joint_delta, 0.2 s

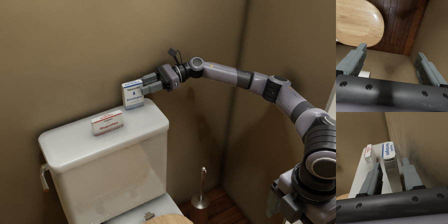R joints 119 116 -104 71 -36 39 -69, 352 -767 80, 98 -13 -13, -13 -99 -1, 40. L joints 146 -15 -124 43 -21 105 -131, 401 -43 246, 0 0 -100, 0 100 0, 94. Torso joints 170. Camera 774 152 835, -37 -66 -65, -87 49 0

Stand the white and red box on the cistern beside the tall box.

R478495523502488502518500 L500501500501500499500500
